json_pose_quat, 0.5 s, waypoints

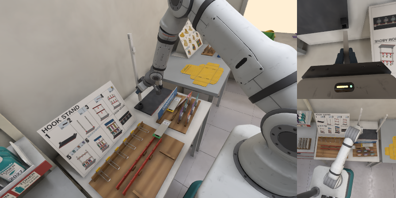R 718 -137 882, 64 9 -76, -11 99 2, 16. Base. Camera 155 319 1415, 56 -53 -64, -73 -68 -8
{"arm": {"position": [0.718, -0.137, 0.882], "rotation": [0.342, -0.050, 0.938, 0.030], "gripper": 0.016}, "base": [0.000, 0.000, 0.000]}

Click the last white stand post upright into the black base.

{"arm": {"position": [0.721, -0.138, 0.856], "rotation": [0.356, -0.065, 0.932, 0.022], "gripper": 0.000}}
